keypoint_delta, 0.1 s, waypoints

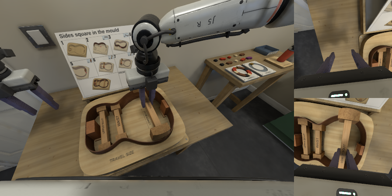R 0 336 251, -1 100 0, 94 1 35, 24. L -426 342 225, 0 100 0, 94 0 35, 70. Base. Head 0 50. Camera 478, 0 77 64, 100 0 0

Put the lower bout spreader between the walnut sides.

R498512503524501507480500491 L500500500 B500500500 E504498
